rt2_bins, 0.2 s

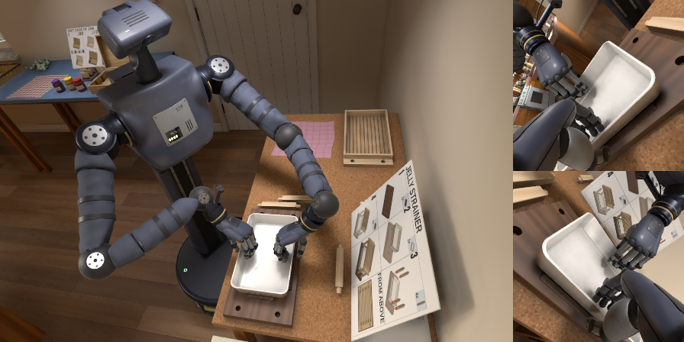R 430 -73 60, 15 -25 -96, 83 56 -2, 23, tips 15 28 124, 21 65 125, 4 66 125, -13 67 122, -27 68 109. L 560 18 61, 19 -22 -96, 82 58 3, 23, tips 15 -28 124, 21 -65 125, 4 -66 125, -13 -66 122, -27 -68 109. Base. Camera 956 -316 917, -60 41 -68, 68 72 -16

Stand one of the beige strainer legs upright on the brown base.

0 128 128 133 128 128 128 176 128 124 128 128 133 128 128 132 128 128 132 128 128 133 128 128 128 133 128 128 128 195 128 128 128 128 128 128 128 128 128 128 128 128 128 128 128 128 128 128
